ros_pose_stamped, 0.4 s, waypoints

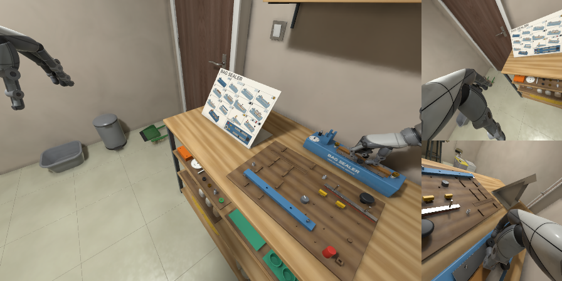R 629 -572 75, 3 3 -100, 47 88 5, 12, tips 16 30 122, 18 71 124, 7 47 80, -11 43 71. L 473 398 414, 0 0 -100, -100 0 0, 104, tips 9 10 133, 25 -112 135, 6 -113 135, -11 -113 131. Base. Camera 139 4 569, 76 5 -65, 6 -100 0
right_pose: {position: {x: 0.6291, y: -0.5721, z: 0.0749}, orientation: {x: 0.244, y: 0.969, z: 0.020, w: 0.012}}
right_gripper: {position: 0.0125}
right_thumb: {thumb_x: 0.0163, thumb_y: 0.0303, thumb_z: 0.1222}
right_index: {index_x: 0.0179, index_y: 0.0710, index_z: 0.1237}
right_middle: {middle_x: 0.0071, middle_y: 0.0470, middle_z: 0.0798}
right_ring: {ring_x: -0.0106, ring_y: 0.0433, ring_z: 0.0709}
left_pose: {position: {x: 0.4734, y: 0.3977, z: 0.4136}, orientation: {x: 0.707, y: -0.707, z: -0.001, w: 0.000}}
left_gripper: {position: 0.1037}
left_thumb: {thumb_x: 0.0088, thumb_y: 0.0100, thumb_z: 0.1331}
left_index: {index_x: 0.0249, index_y: -0.1124, index_z: 0.1349}
left_middle: {middle_x: 0.0065, middle_y: -0.1126, middle_z: 0.1353}
left_ring: {ring_x: -0.0113, ring_y: -0.1133, ring_z: 0.1313}
base: {forward: 0.0000, left: 0.0000, turn_left: 0.000}

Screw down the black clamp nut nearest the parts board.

right_pose: {position: {x: 0.6277, y: -0.5715, z: 0.0753}, orientation: {x: 0.233, y: 0.972, z: 0.020, w: 0.005}}
right_gripper: {position: 0.0117}
right_thumb: {thumb_x: 0.0169, thumb_y: 0.0305, thumb_z: 0.1222}
right_index: {index_x: 0.0179, index_y: 0.0699, index_z: 0.1237}
right_middle: {middle_x: 0.0071, middle_y: 0.0465, middle_z: 0.0791}
right_ring: {ring_x: -0.0106, ring_y: 0.0435, ring_z: 0.0706}
left_pose: {position: {x: 0.4727, y: 0.3982, z: 0.4142}, orientation: {x: 0.707, y: -0.707, z: 0.000, w: 0.001}}
